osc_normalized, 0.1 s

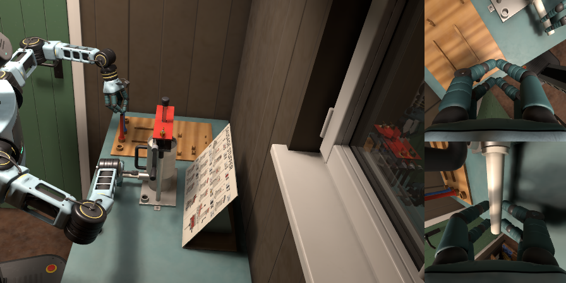R 432 54 834, 20 68 -71, -21 -68 -70, 15, tips 18 -14 131, 19 16 131, -19 17 131, -19 -14 131. L 479 283 988, 22 -27 -94, -77 -64 1, 0, tips 19 8 130, 19 -5 130, -19 -6 130, -19 7 131. Base. Camera 263 -1161 1870, 34 75 -57, 93 -33 13

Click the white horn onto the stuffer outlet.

[0.000, 0.000, 0.000, 0.000, 0.000, 0.000, 1.00, 0.000, 0.000, 0.000, 0.000, 0.000, 0.000, 0.000, 0.000, 0.000, 0.000, 0.000, 0.000, 0.001, 0.002, -0.001, 0.000, 0.000, 0.000, 1.00, 0.000, 0.000, 0.000, 0.000, 0.000, 0.000, 0.000, 0.000, 0.000, 0.000, 0.000, 0.000, 0.000, 0.000, 0.000]
